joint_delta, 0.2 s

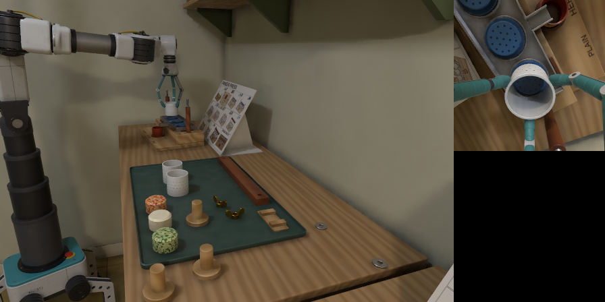R joints 84 14 -82 75 82 -95 -47, 664 -7 148, -1 -1 -100, -30 95 0, 59, tips 0 -35 199, 32 18 199, -31 18 199. Torso joints 430. Base. Camera -89 -1382 426, 60 74 -32, 78 -63 1

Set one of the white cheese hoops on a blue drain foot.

R496501498503494506502485t500513497i481489496m519489495 B500500500
